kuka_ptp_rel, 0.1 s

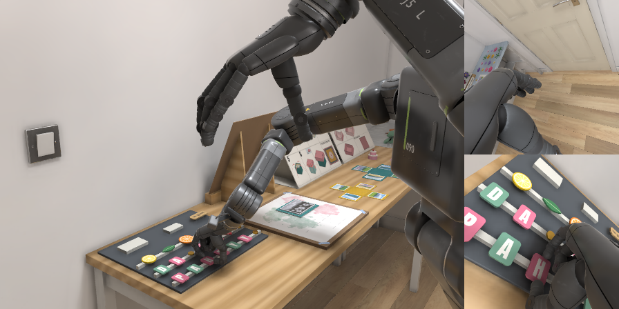R joints 65 42 -103 93 29 -74 114, 485 -262 15, 0 0 -100, 77 -64 0, 20, tips 17 21 107, 17 70 108, 6 44 68, -10 40 60, -21 40 55. L joints 94 59 -50 112 79 -107 46, 419 285 494, 0 0 -100, -100 0 0, 96, tips 15 12 123, 21 -106 124, 4 -106 125, -13 -107 122, -28 -104 102. Torso joints 386. Base. Camera 473 798 609, -4 -96 -27, -100 5 0

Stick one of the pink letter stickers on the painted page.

R: PTP_REL {A1 0.28, A2 0.27, A3 0.13, A4 0.64, A5 0.18, A6 -0.43, A7 -0.11}
R: GRIP(5.4)
R: SET_thumb({thumb_x 0.0, thumb_y 1.2, thumb_z -0.3})
R: SET_middle({middle_x 0.0, middle_y 0.0, middle_z -1.7})
R: SET_ring({ring_x 0.1, ring_y 0.8, ring_z -1.4})
R: SET_little({little_x -0.4, little_y 1.1, little_z -1.8})
